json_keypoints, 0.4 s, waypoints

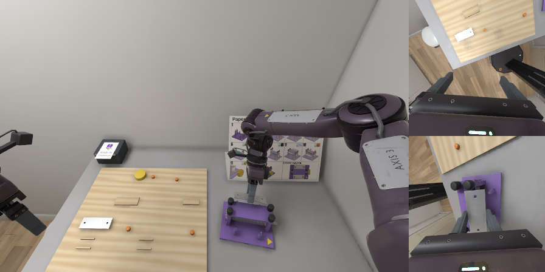R 457 -312 128, -39 24 -89, 78 -43 -46, 41. L 453 271 351, 0 0 -100, -71 -70 0, 110. Base. Camera 138 -28 736, 73 -25 -64, -32 -95 0
{"right": {"points": [503.6, -340.4, 234.4, 433.1, -298.3, 141.7, 480.5, -324.9, 113.7]}, "left": {"points": [453.4, 271.3, 470.8, 406.4, 225.6, 351.2, 499.3, 316.5, 350.5]}, "base": [0.0, 0.0, 0.000]}

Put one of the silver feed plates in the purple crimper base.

{"right": {"points": [510.6, -346.0, 224.0, 442.0, -305.0, 130.2, 485.5, -329.3, 104.5]}, "left": {"points": [453.2, 271.3, 471.0, 406.2, 225.5, 351.4, 499.1, 316.4, 350.7]}, "base": [0.1, 0.1, 0.000]}
